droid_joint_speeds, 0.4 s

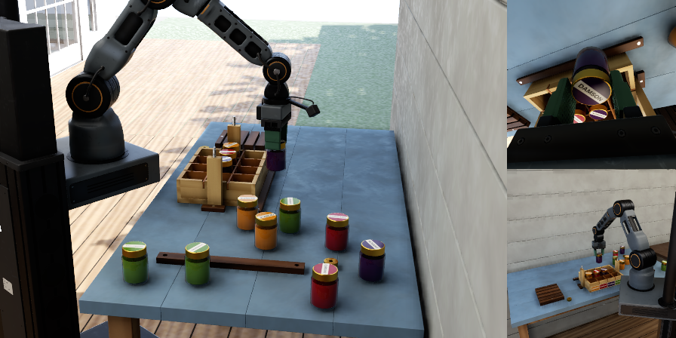R joints 49 28 102 0 50 14, 362 -349 959, 0 -1 -100, -89 -45 0, 47. Torso joints 513. Base. Camera -873 -1470 1492, 67 65 -34, 70 -72 1

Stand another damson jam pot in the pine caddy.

[-0.20, -0.49, 0.58, 0.02, -0.10, -0.13, 0.59, 0.000, 0.000, 0.000, 0.000]
